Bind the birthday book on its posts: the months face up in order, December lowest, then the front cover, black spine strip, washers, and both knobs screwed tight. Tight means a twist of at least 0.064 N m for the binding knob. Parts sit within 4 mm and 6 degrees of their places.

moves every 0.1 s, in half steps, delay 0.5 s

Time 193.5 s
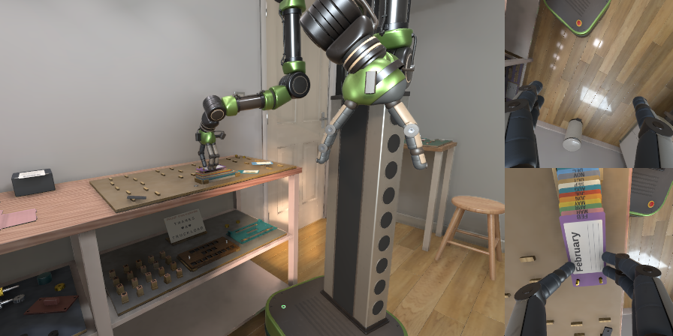C513 R451552503500600500564500424039t500471646i512527647m488527647e541475519 L545519352500600500587500451126t500575645i512426647m488426647e588475423

hold
hold
hold
hold
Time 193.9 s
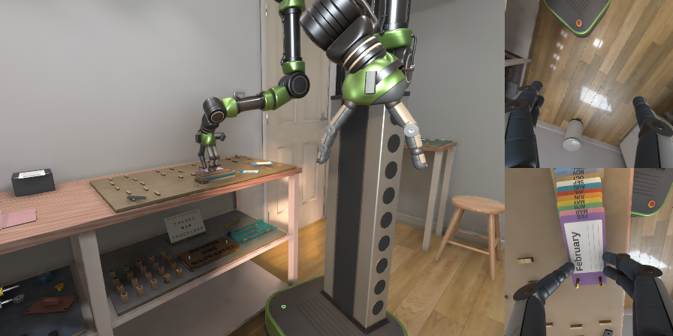C513 R451553503500600500564500424045t500468646i512530647m488530647e541475519 L545519352500600500587500451126t500575645i512426647m488426647e588475423

hold
hold
hold
R501498503
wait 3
R502486501500496500500i500499500
R502472501500490500500t500504499i500497499m500497500
R505460504500482500500t500502500i500499500m500498500
R507454509500478500500t500503500i500497500m500497500
R507460514500480500500t500499500i500500501m500499500
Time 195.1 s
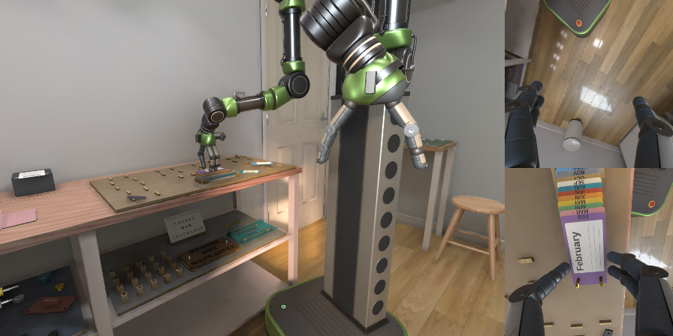C513 R451553503500600500564500424053t500464646i512535647m488535646e541475519 L545519352500600500587500451126t500575645i512426647m488426647e588475423

R509470516500482500500t500499500i500501500
R507484514i500501500
hold
hold
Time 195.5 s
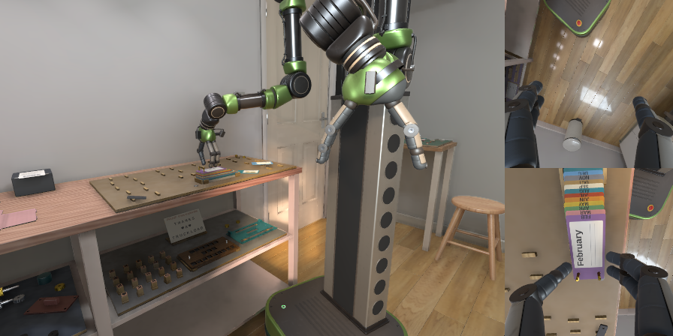C513 R451549503500600500569500428049t500467645i512533647m488533646e542475519 L545519352500600500587500451126t500575645i512426647m488426647e588475423

hold
B500500499
B500501491
B501503476
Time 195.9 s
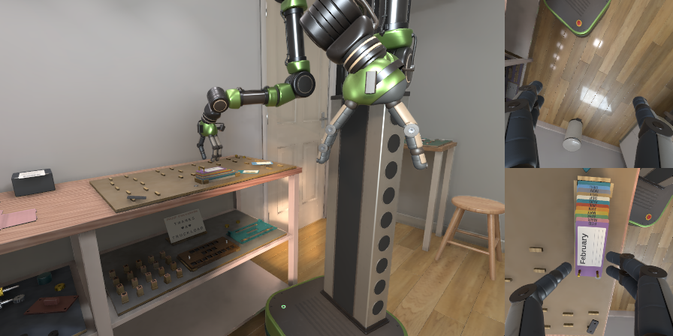C513 R452544505500600500576500435050t500466645i512533647m488533646e547475520 L545518352500600500587500451126t500575645i512426647m488426647e588475423

B502505460
B503506447
B503507437
B503507432
B503507432
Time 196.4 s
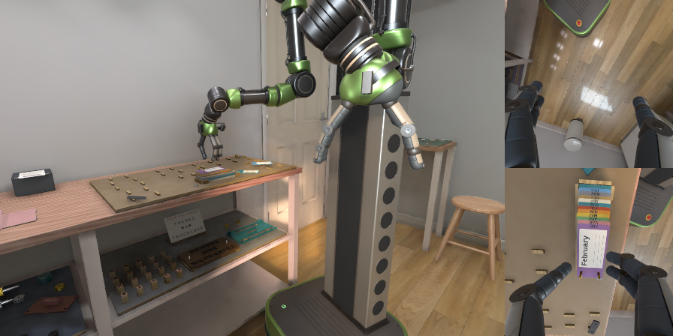C513 R454544509500600500574500433050t500466645i512533647m488533646e548475521 L541518353500600500586500448126t500575645i512426647m488426647e586475423

B503507436
B503506445
B502505458
B501503474
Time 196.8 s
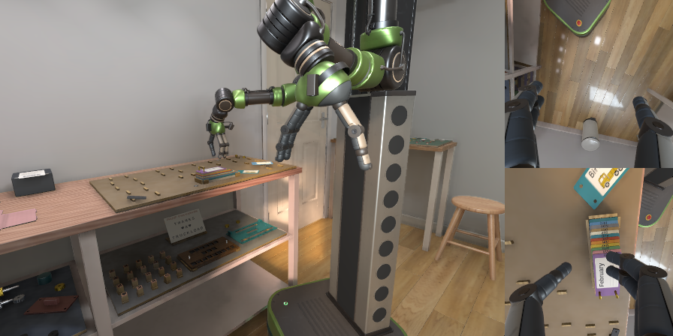C513 R462544527500600500561500421050t500466645i512533647m488533646e557475522 L520519357500600500575500434126t500575645i512426647m488426647e576475418

B500501488
B501501488
B502502476
B502503459
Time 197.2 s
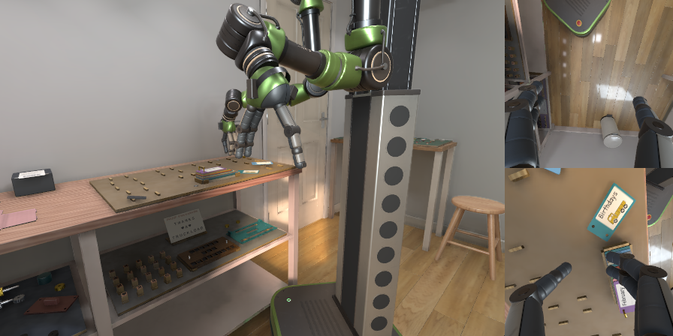C513 R471544542500600500548500412050t500466645i512533647m488533646e564475522 L502518365500600500564500423126t500575645i512426647m488426647e569475416

B503503445
B504504436
B505504432
B504504433
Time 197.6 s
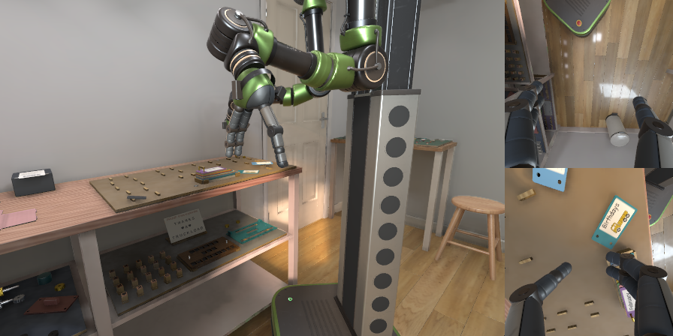C513 R476544547500600500542500409050t500466645i512533647m488533646e568475521 L496518369500600500559500419126t500575645i512426647m488426647e564475416

B504503438
B503503447
B503503460
B501502477
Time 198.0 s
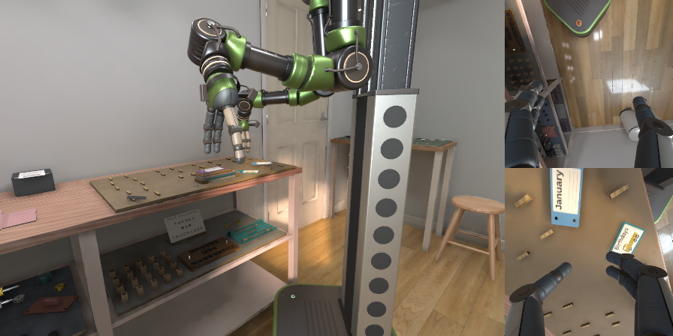C513 R490544562500600500525500403050t500466645i512533647m488533646e576475520 L477518384500600500543500410126t500575645i512426647m488426647e553475417

hold
hold
hold
hold
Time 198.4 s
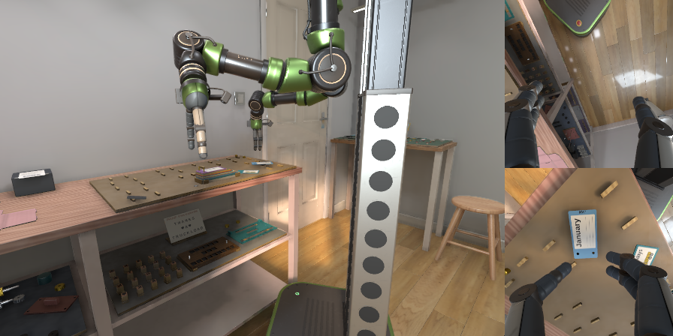C513 R504544573500600500510500400050t500466645i512533647m488533646e582475518 L464518398500600500529500404126t500575645i512426647m488426647e545475420

hold
R500524500
R501546498
R501560498
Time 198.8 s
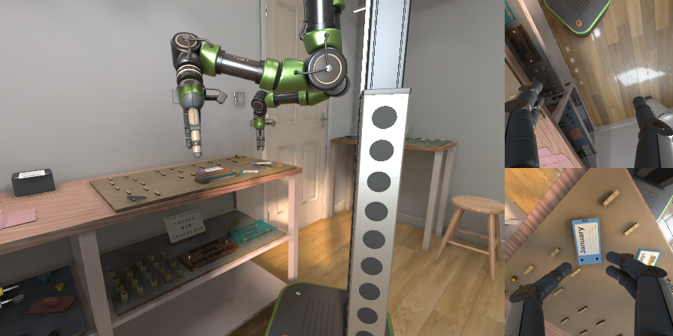C513 R506544574500600500507500400050t500466645i512533647m488533646e584475517 L462518400500600500527500404126t500575645i512426647m488426647e543475420

R501558498
R501542498
R501524498
hold
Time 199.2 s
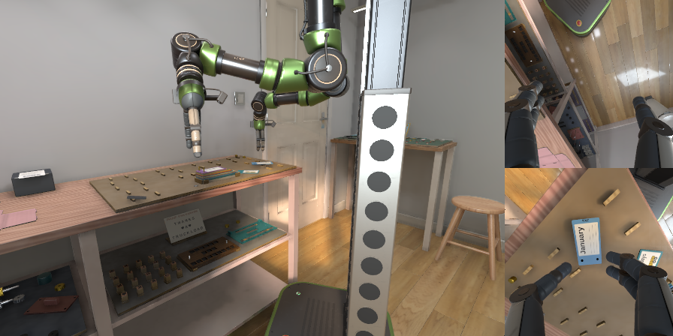C513 R506547574500600500507500400050t500466645i512533647m488533646e583475518 L462519400500600500527500404126t500575645i512426647m488426647e543475420

R503502499
hold
hold
R502500501
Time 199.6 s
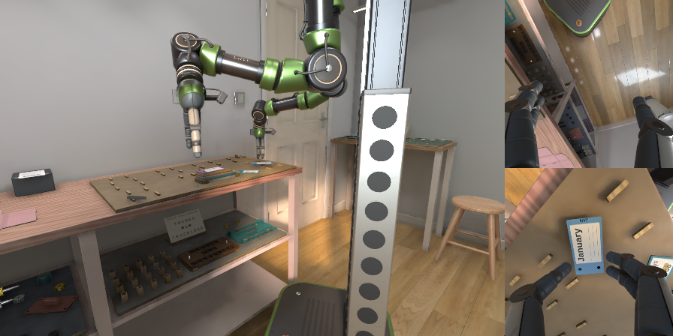C513 R506555574500600500507500400050t500466645i512533647m488533646e581475519 L462518400500600500527500404126t500575645i512426647m488426647e543475420

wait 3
R504512501500498500500
R506526502
R506532502
R504528501
R502520501
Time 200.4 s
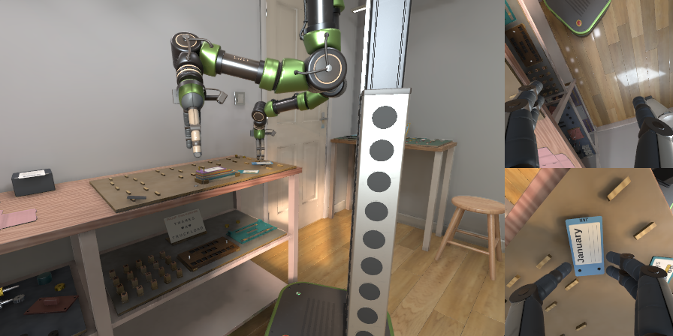C513 R506556574500600500507500400050t500466645i512533647m488533646e581475519 L462518400500600500527500404126t500575645i512426647m488426647e543475420

R500514500
R501508498
hold
R503500499
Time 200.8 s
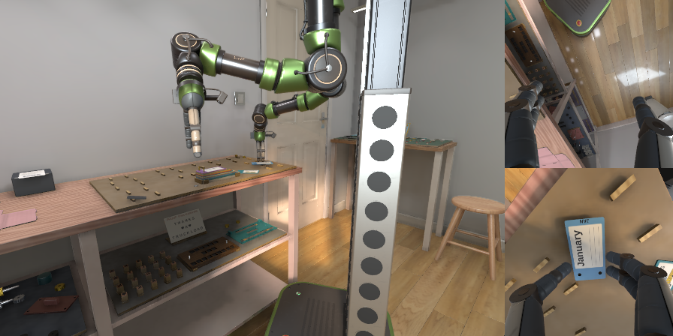C513 R507560574500600500508500400050t500466645i512533647m488533646e580475519 L462518400500600500527500404126t500575645i512426647m488426647e543475420

Rt500504500i500495500m500496500
Rt500505500m500495500
Ri500494500m500495500
Rt500505500i500494500m500495500
